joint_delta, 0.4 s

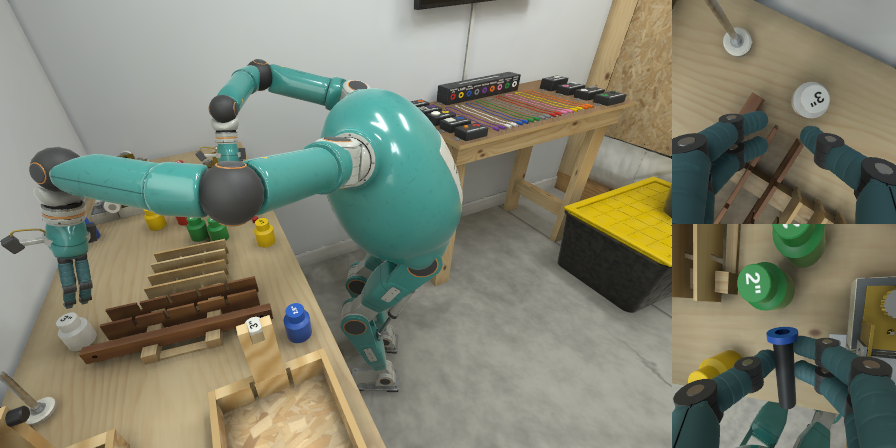R joints 129 33 -80 100 -76 66 -26, 401 144 961, 1 32 -95, 52 -81 -27, 11, tips 0 -14 145, 12 14 146, -12 14 147. L joints 120 100 -90 84 -92 85 -28, 538 563 1003, 21 26 -94, 78 -62 0, 26, tips 0 22 145, 12 -21 147, -12 -21 146. Torso joints 398. Base. Camera -39 946 1443, 15 -80 -57, -99 -13 -7

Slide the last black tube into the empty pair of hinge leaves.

R508460504456509575191489t500512494i500490496m500489496 L498502499505495495502501t500500500i500500500m500500500
